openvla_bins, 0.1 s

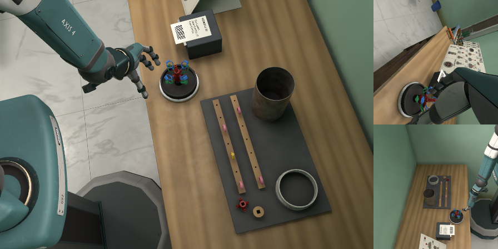R -95 -137 902, 50 39 77, -1 -89 46, 77, tips 34 -14 122, 23 74 129, 2 83 129. Base. Camera 945, -8 -36 -93

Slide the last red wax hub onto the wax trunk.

130 128 128 130 125 142 194 128 128 128 128 127 128 128 127 128 128 128 128
